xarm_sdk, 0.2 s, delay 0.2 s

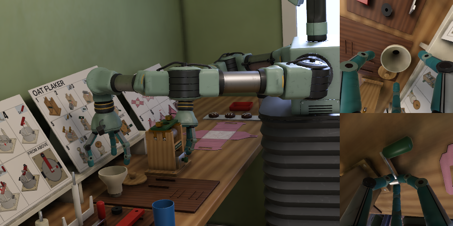R 507 -76 26, 3 27 -96, -92 -38 -14, 12, tips 0 -13 146, 9 6 146, -15 10 146. L 645 305 134, 0 0 -100, 76 65 0, 106, tips 0 62 147, 53 -31 147, -52 -30 147. Base. Camera 17 1798 670, 27 -93 -25, -96 -25 -9
right.set_servo_cartesian([507.5, -76.5, 25.6, -172.0, 13.8, -65.6])
right.set_gripper_position(71)
right.move_thumb(0.0, -12.9, 146.0)
right.move_index(9.4, 6.0, 145.6)
right.move_middle(-14.9, 9.5, 146.1)
left.set_servo_cartesian([644.6, 304.5, 133.7, -179.9, 0.1, 130.6])
left.set_gripper_position(635)
left.move_thumb(0.0, 61.8, 147.2)
left.move_index(52.8, -30.6, 147.1)
left.move_middle(-52.4, -30.1, 146.8)
base.move(0.0, 0.0, 0.0)

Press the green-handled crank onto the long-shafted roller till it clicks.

right.set_servo_cartesian([508.1, -131.4, 44.9, -171.9, 13.8, -65.5])
right.set_gripper_position(0)
right.move_thumb(-1.0, 7.1, 135.0)
right.move_index(-12.3, -10.3, 128.2)
right.move_middle(10.8, -5.1, 128.5)
left.set_servo_cartesian([644.4, 304.5, 133.9, -179.9, 0.2, 130.6])
left.set_gripper_position(637)
left.move_thumb(0.0, 61.7, 147.2)
left.move_index(53.1, -30.9, 147.0)
left.move_middle(-52.7, -30.2, 146.8)
base.move(0.0, 0.1, 0.0)
